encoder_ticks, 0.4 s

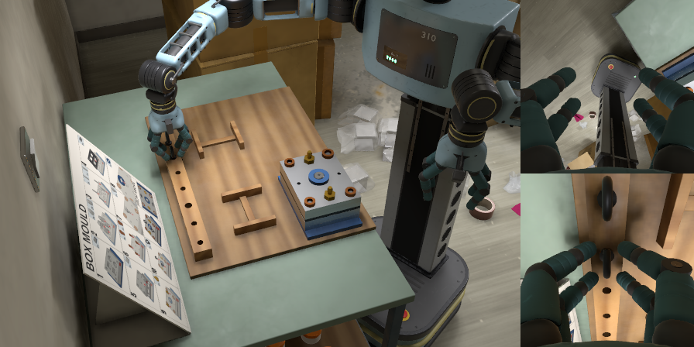R joints 92 52 -101 66 -85 81 43, 561 -391 70, -1 0 -100, -88 48 0, 20, tips 19 -18 131, 19 18 131, -19 18 131, -19 -18 131. L joints 109 66 -88 111 -75 105 -20, 420 278 247, -1 0 -100, 39 -92 0, 61, tips 19 39 131, 19 -39 131, -19 -38 131, -19 38 131. Torso joints 728. Base. Camera 1219 568 1037, -52 -51 -68, -68 73 -4
3090,2640,895,2803,1081,2973,2533,20,19,-18,131,19,18,131,-19,18,131,-19,-18,131,3293,2797,1042,3312,1194,3243,1822,61,19,39,131,19,-39,131,-19,-38,131,-19,38,131,728,0,0,2048

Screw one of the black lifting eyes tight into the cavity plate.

3090,2641,895,2804,1081,2971,2534,10,19,-13,131,19,13,131,-19,13,131,-19,-13,131,3293,2797,1042,3312,1194,3243,1822,61,19,39,131,19,-39,131,-19,-38,131,-19,38,131,728,0,0,2048
